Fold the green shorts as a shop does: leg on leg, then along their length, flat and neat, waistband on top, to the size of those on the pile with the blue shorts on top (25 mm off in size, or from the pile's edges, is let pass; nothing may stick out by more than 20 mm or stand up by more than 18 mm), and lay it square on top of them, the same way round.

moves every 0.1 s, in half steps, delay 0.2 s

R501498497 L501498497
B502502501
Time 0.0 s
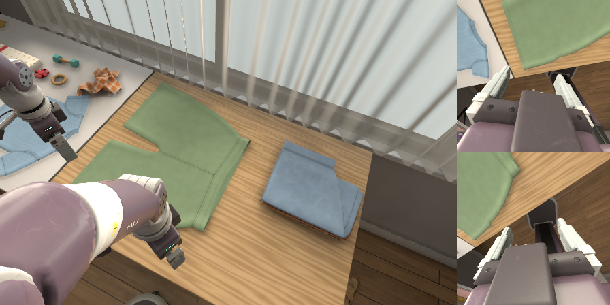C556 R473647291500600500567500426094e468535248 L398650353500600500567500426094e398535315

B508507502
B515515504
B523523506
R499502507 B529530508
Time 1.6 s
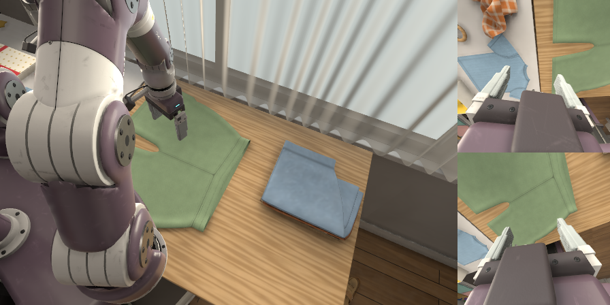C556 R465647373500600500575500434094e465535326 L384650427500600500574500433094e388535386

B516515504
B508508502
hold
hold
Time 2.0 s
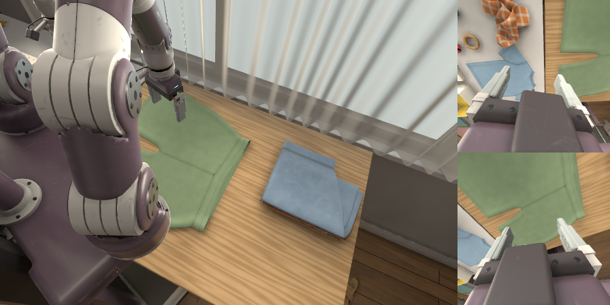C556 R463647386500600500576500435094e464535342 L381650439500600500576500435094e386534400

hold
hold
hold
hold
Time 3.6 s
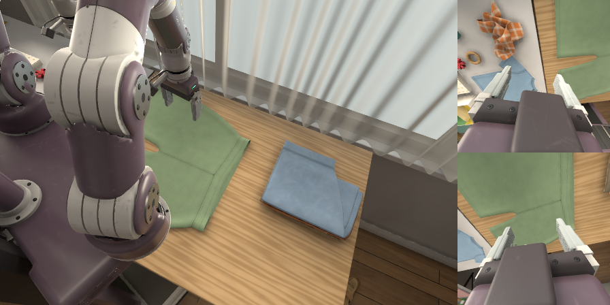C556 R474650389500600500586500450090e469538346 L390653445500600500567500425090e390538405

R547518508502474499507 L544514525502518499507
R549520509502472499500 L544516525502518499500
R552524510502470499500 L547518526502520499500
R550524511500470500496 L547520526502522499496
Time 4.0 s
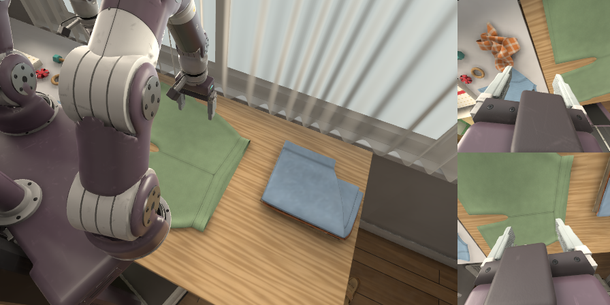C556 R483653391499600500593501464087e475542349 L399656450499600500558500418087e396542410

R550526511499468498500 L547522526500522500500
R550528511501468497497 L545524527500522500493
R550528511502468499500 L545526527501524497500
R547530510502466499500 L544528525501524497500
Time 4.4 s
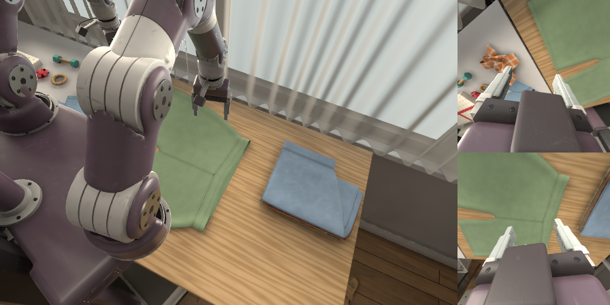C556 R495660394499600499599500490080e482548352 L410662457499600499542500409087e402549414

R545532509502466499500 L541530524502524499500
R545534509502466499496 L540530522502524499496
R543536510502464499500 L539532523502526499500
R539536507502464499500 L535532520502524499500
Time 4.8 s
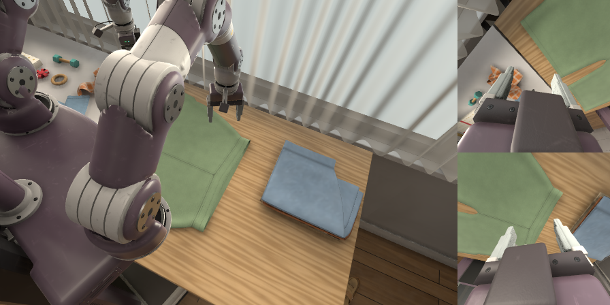C556 R505667397499600500599501516076e488556355 L419668463500600499525499403076e408557419

R535536507502466499500 L532534520502524499500
R532536506502466499495 L530534519502524499495
R530538505499466498500 L526536516502524499500
R527538504499468498500 L522536513502524499500
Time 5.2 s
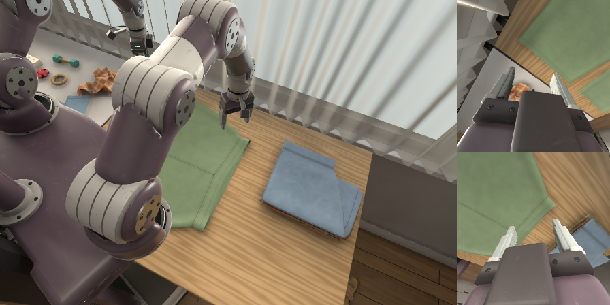C556 R514676399499600500591501541071e494565357 L427676468500600500507500400071e413566423

R522538504502468499500 L522536513502522499500
R521536505502470499496 L520534512502520499496
R520536504502472499500 L515534508502520499500
R517534503502472499500 L513532507502520499500
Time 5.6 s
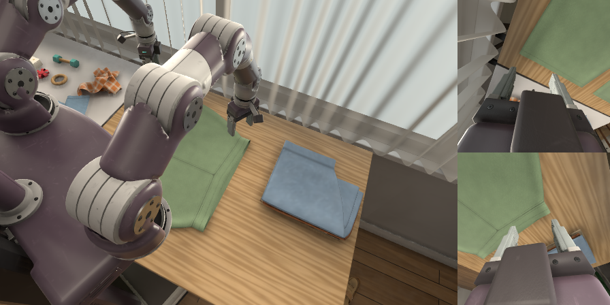C556 R519684401500600500578501563067e498574359 L432684472500600500489500401067e416576425

R513532503502474499500 L513532507500518500500
R510532502500476500497 L510532506500518500500
R509530500500478500500 L507528505502516499500
R509528500502478499500 L506526504502514499496
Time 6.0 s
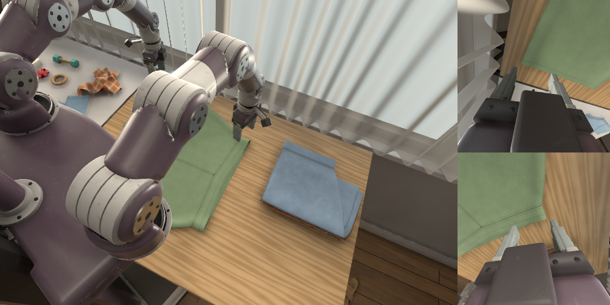C556 R523692402500600500564500577064e500583360 L435692474499600499475499403067e418586426

R506524499502480499500 L505522502502514499500
R504520500502484499500 L504520500502512499500
R504518498500486500500 L503518501502510499500
R504516500500488500503 L502516499500508500500
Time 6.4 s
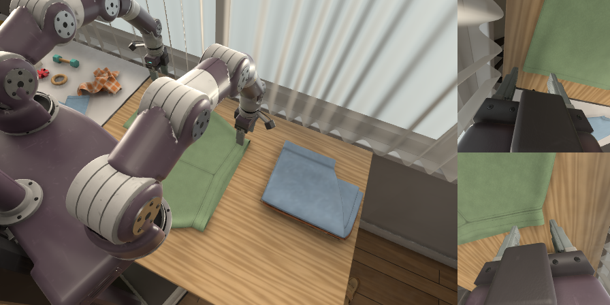C556 R524698402500600500551500586064e501590361 L436698475500600500464500407063e419593427

R502514499502490499500 L503512501500506500500
R501508497502492499495 L502508499500506500503
R500504496
L501498497502500499496
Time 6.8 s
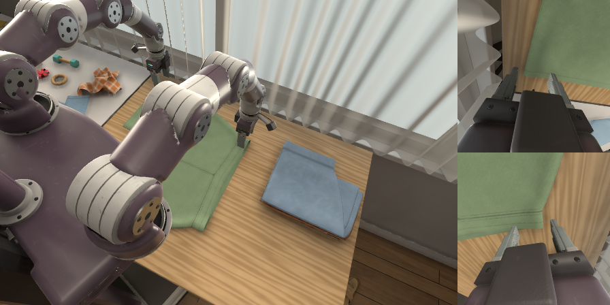C556 R525702403500600500543500590067e501594361 L437702476500600499459499409063e419598427

hold
hold
R499498498
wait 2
L498498496
hold
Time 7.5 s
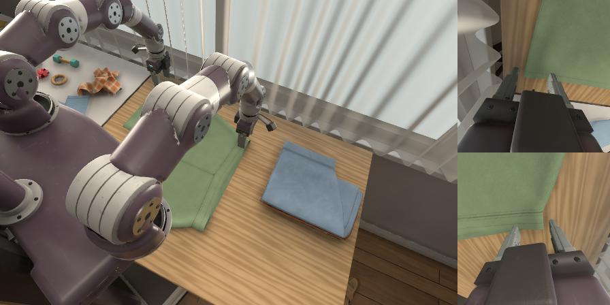C556 R525702403500600500542500591062e501595361 L437702476500600500458500409062e419599427

hold
hold
R500496496 L500494496
hold
R500496496
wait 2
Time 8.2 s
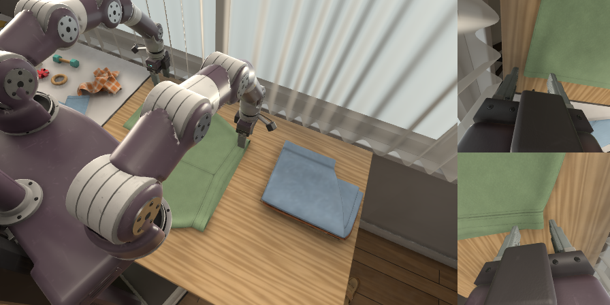C556 R525702403500600500542500591062e501594361 L437702476500600500458500409062e419598427

hold
R499502498 L500502496
R499510498 L500510496
R496518497 L501518497
R495522498501500502500 L504522498
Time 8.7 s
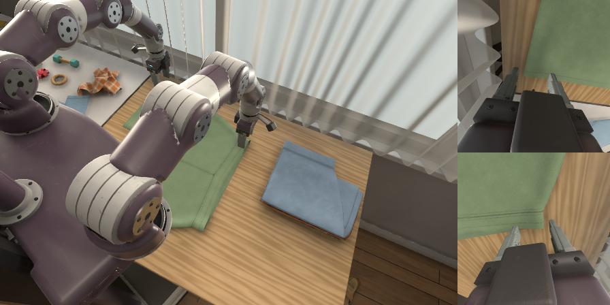C556 R525702402500600500542500591062e501594361 L437702475500600500458500409062e419598427

R495524498 L504524498501502502500
R496520497 L501522497
R497514499 L501514497
R498508496 L501508497
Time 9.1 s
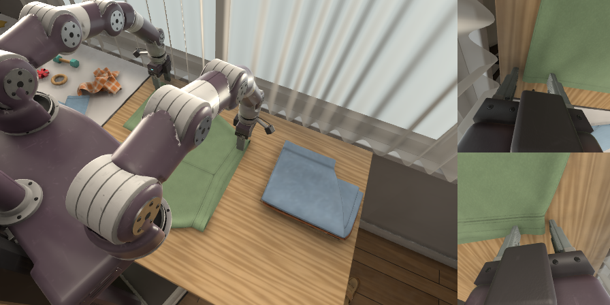C556 R524707403499600500542500591062e501599361 L437707475500600500458500409062e419604426

R499504498 L498506496
R499504498 L498506496
hold
hold
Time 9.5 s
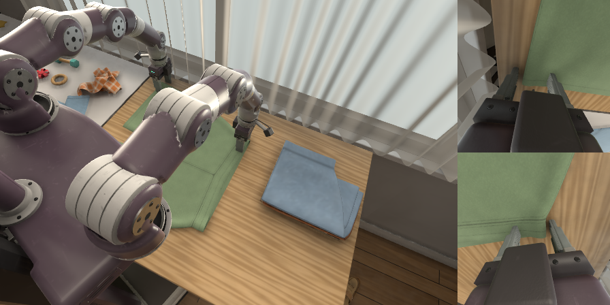C556 R524709403499600500542500591062e501602360 L438710476499600500457500410062e419608426

hold
hold
R498504496
hold
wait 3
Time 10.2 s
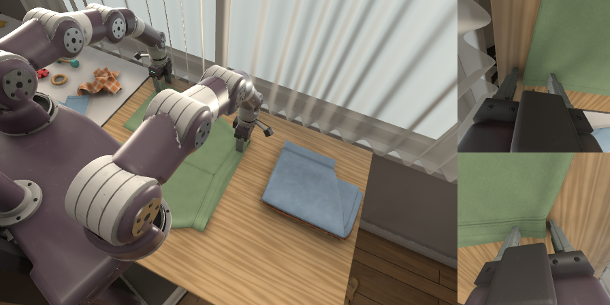C556 R524709403499600500542500591062e501602360 L438710476499600500457499410062e419608426

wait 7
R499504498500500500495 L500504496502500499496
hold
R499504498 L498506496
L499506498
R499504498502500499494 L499506498500500500495
hold
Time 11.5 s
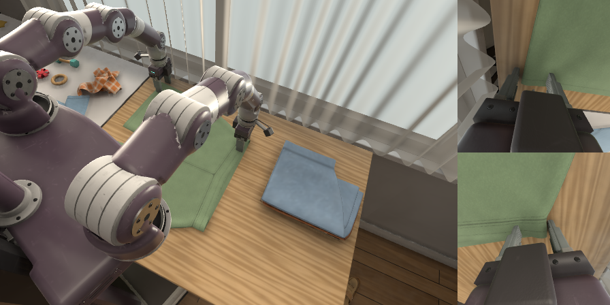C556 R524709403499600499542501591057e501603361 L438710475499600500457500410058e419608426

hold
L500504500
L500504500502500499497
L500504500504500498490
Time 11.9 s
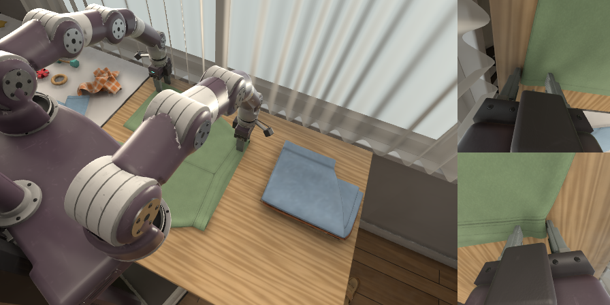C556 R524709403499600499542501591052e501603360 L438710475499600499457499410053e419609426

R500504500502500499495 L500504500504500498496
L500506500502500499504
hold
hold
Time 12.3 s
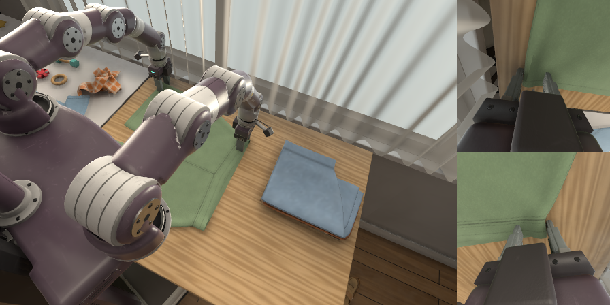C556 R524709403499600499542501591052e501603361 L438710475499600500457500410043e419608426

R501504497502500499495 L498504496502500499494
hold
L499506498
hold
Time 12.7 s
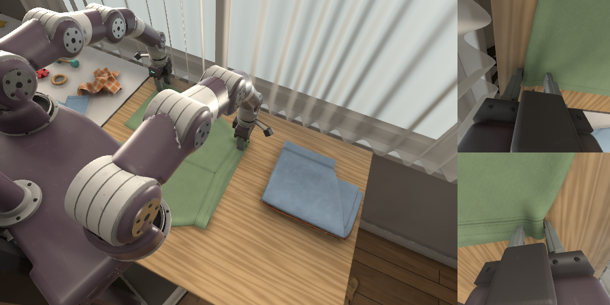C556 R524709403500600500542500591042e501602361 L438710475499600500457500410042e419608426

R500504500500500500495 L499506498500500500495
hold
hold
L500504500
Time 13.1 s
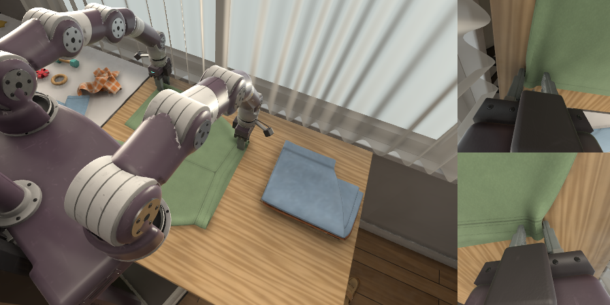C556 R524709403499600500542501591038e501603361 L438710475499600500457499410037e419608426

R501504497502500499494 L500504500502500499495
hold
hold
L499506498
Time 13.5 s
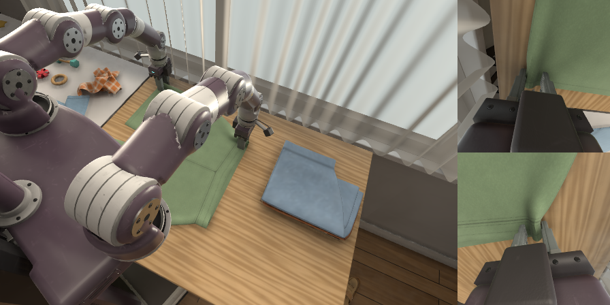C556 R524709403499600500542501591032e501603361 L438710475499600499457499410033e419608426

R499504498500500500496 L499506498502500499495
L499504498
hold
L500506500
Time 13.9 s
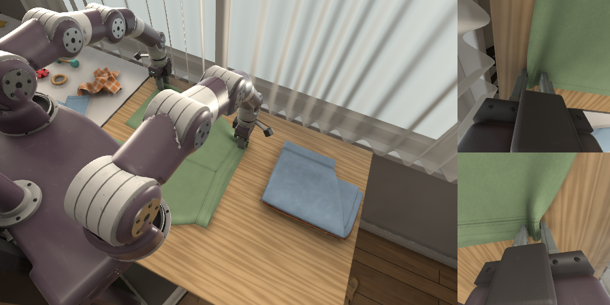C556 R524709403499600500542501591028e501603360 L438710475499600500457499410028e419608426

R502504499502500499494 L500506500502500499494
hold
L499504498
R499504498
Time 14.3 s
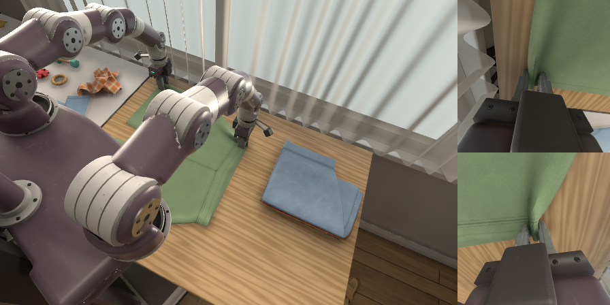C556 R524709403499600500542501591023e501603360 L438710475499600500457500409023e419608426

R499504498500500500495 L499506498500500500496
hold
hold
hold
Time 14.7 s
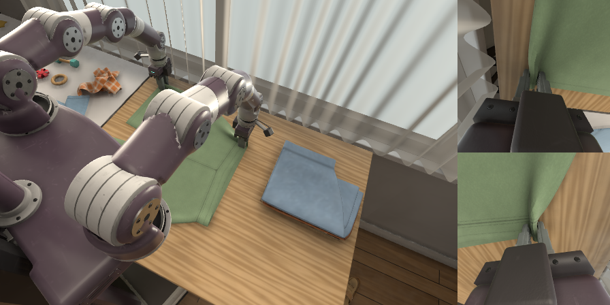C556 R524709403499600500542501591018e501603360 L438710475500600500457500409019e419608426

R501504497502500499495 L499506498502500499493
hold
L498506496500500500500
hold
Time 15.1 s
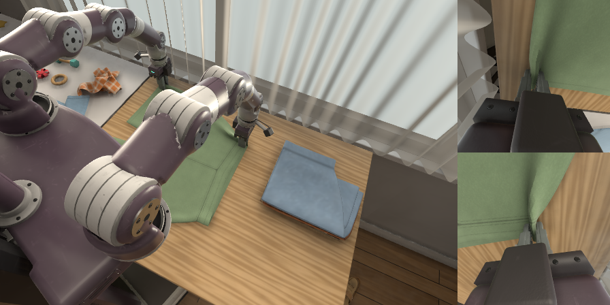C556 R524709403499600500542500591014e501602360 L438710476500600500458500409015e419608426

R499504498500500500496 L498504496500500500495
L498506496
hold
hold
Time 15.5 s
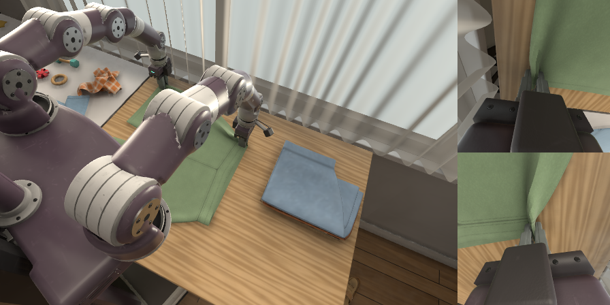C556 R524709403499600500542500591010e501602360 L438709476500600500458500409013e419608426

R501506497500500500497 L498506496500500500493
R501504497
L498506496
hold
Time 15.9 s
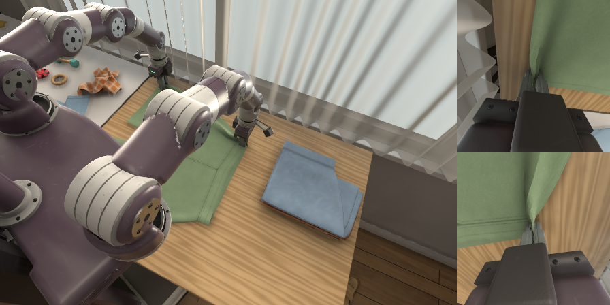C556 R524709403499600500542500591007e501603360 L438709476500600501458500409012e419608426

L498506496500500500494
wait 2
R501506497
hold
R501504497 L500504496
hold
L498506496
hold
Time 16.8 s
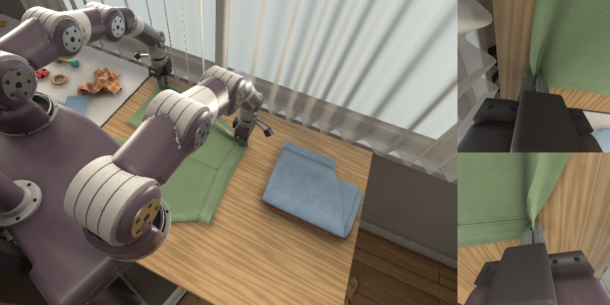C556 R524709403499600500542500591007e501603360 L438709476500600501458500409011e419607426

hold
hold
hold
hold
hold
L500504496
hold
L498506496
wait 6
L500504496
hold
L498506496
hold
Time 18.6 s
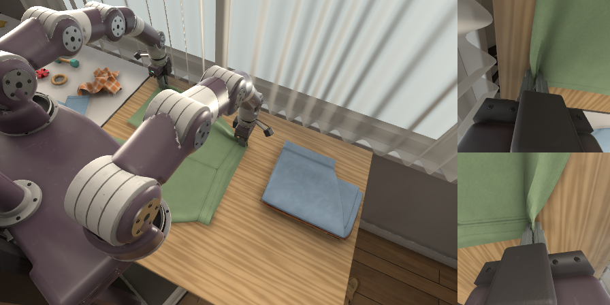C556 R524709403499600500542500591007e501603360 L438709476500600501458500409011e419607426

hold
hold
hold
hold
hold
L498504496
hold
hold
L500506496
hold
hold
hold
hold
L498504496
hold
hold
L500506496
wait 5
L498504496
hold
hold
L500506496
hold
hold
R500500496501500497500 L498496492
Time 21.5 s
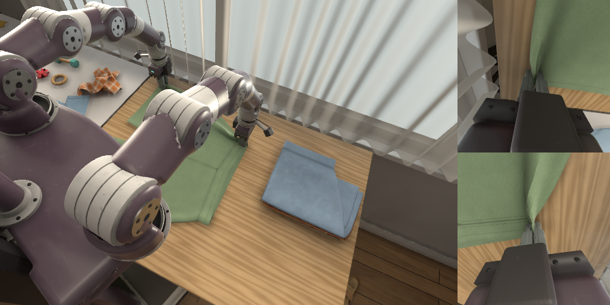C556 R524709403499600500542500591007e501603360 L438709476500600501458500409011e419607426

R499496494 L496486488497500499500
R499492494503500496500 L495476487497500499495
R498488492 L493466486
R496484493504498498500 L493458481
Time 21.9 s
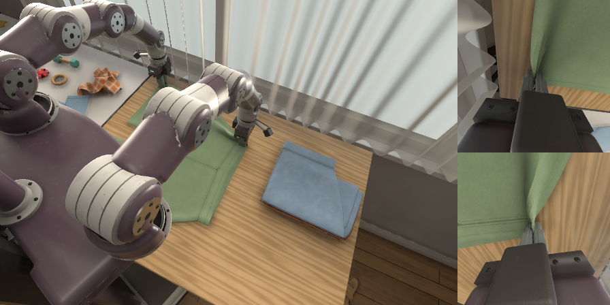C556 R524709403500600501542499591007e501601361 L437707475500600500458500409008e419605426

R495482491 L491454478
R497480490504500498500 L493450477
R498480492 L492448475
R497480490504500498500 L490446471
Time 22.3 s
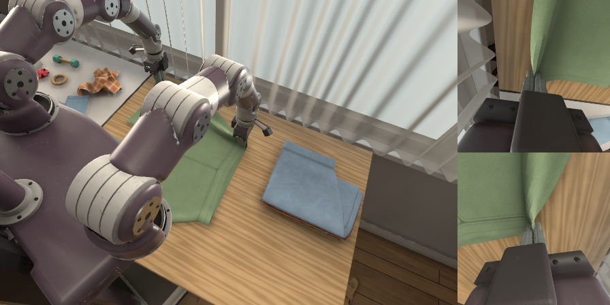C556 R523706401502600503542497591007e501596361 L436699471500600500458500409006e419593426

R496480488505500497500 L486446469
R495478487505500497500 L485444465
R495478487504500498500 L485446461
R495478487504500498500 L484448459
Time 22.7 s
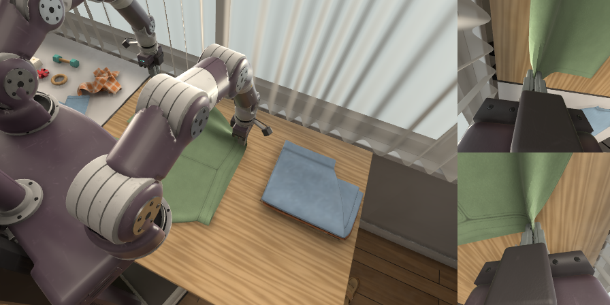C556 R522702400504600506542493591007e500589360 L433688465500600500458500409006e418579424

R495478487505500497500 L483448457
R495478487505500497500 L483450457
R495478487504500498500 L482452455
R495480485504500498500 L482456455
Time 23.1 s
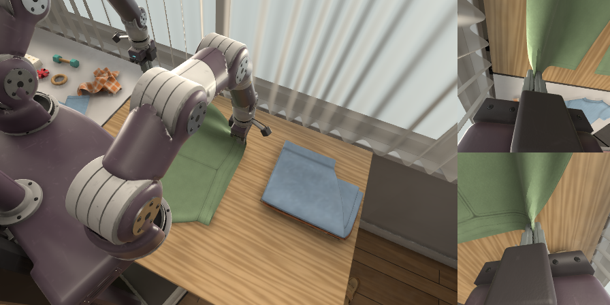C556 R521698398505599509542489590007e500583359 L430679458500600500458500409006e416565420

R495480485505500497500 L482458455
R495480485505500497500 L482462455
R495482487504500498500 L482466455
R495484487504500498500 L484468459
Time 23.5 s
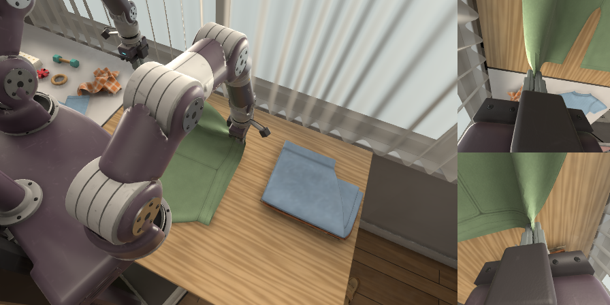C556 R520693395507599513541485590007e499577357 L426669448500600500458500409006e413553414

R495486487504500498500 L485472461
R495486489504500498500 L486476462
R495488489504500498500 L486480467
R496488488 L487482471
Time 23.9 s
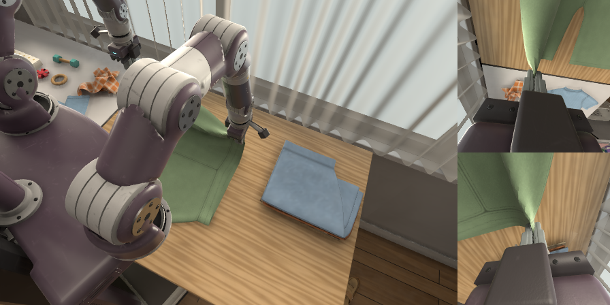C556 R519690393509598516541482589007e499572356 L423663440500600500458500409006e411546408

R497490490502500499500 L488486472
R498492492 L491488478
R497494495502500499500 L494490483
L496494488
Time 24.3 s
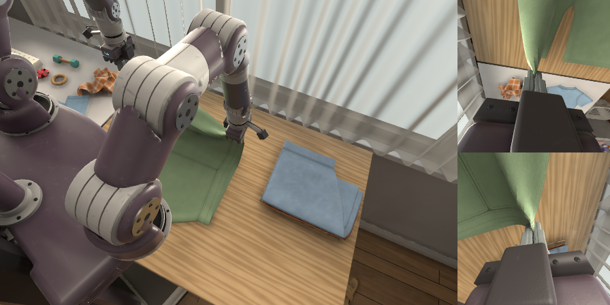C556 R518688391510598518541480589007e498569354 L419659434500600500458500409006e409541403

hold
R501498497
hold
hold
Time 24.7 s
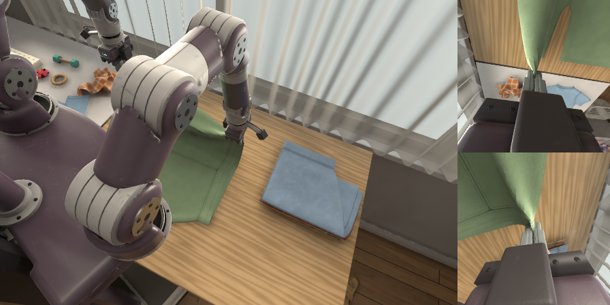C556 R518688390510598518541479589007e498569354 L419659432500600499458500409006e408540402

hold
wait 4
B496499500
B485496500
B471491500
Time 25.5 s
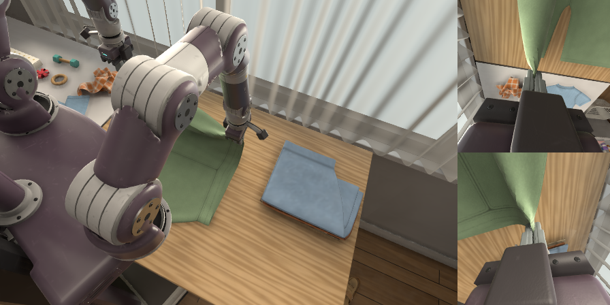C556 R518688390510598518541479589007e498569354 L419659432500600499458499409006e408540402

B458487500
B449485500
L497494490 B445484500
B445483500
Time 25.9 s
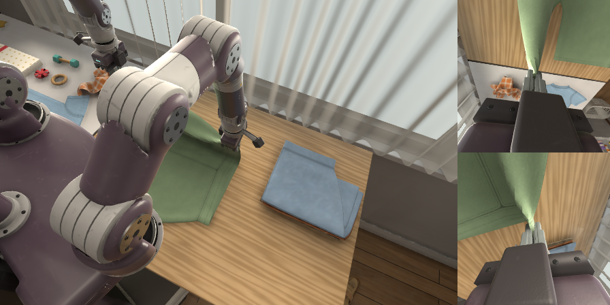C556 R513688380510598518541480589007e493568343 L414659422500600499458499409006e403539391

B448484500
B457487500
B469491500
B484495500
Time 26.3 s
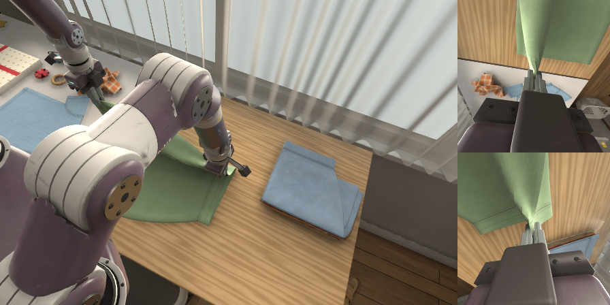C556 R503687357510598518541479589007e483569321 L404658399500600499458500409006e394540369

hold
hold
hold
hold
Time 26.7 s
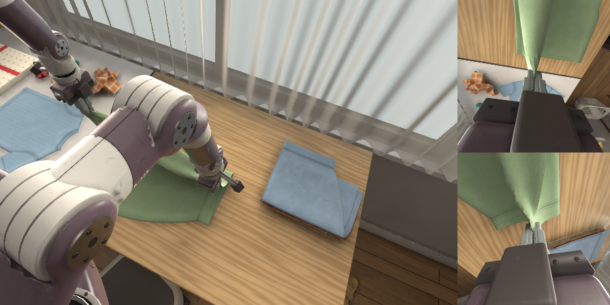C556 R500687348510598519541479589007e480569313 L400658390500600500458500409006e390540361

hold
hold
hold
hold
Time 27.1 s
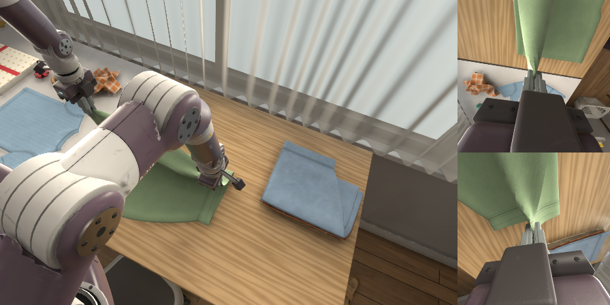C556 R500688349510598518541479589007e480568313 L401659391500600499458500409006e390539361

hold
hold
hold
hold
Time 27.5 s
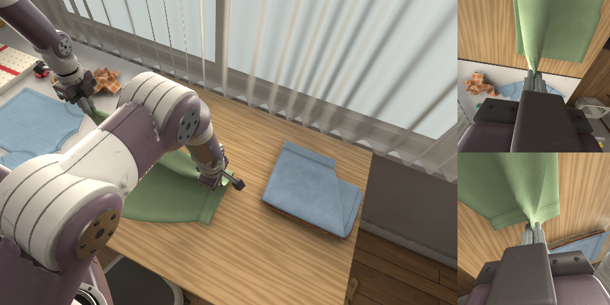C556 R500688349510598518541479589007e480569313 L401659391500600499458499409006e390540361

R503498501 L503498501 B498500500
R504498504 L504498504 B496499500
R506498508 L505498506 B494499500
R507498510 L507496510 B493499500
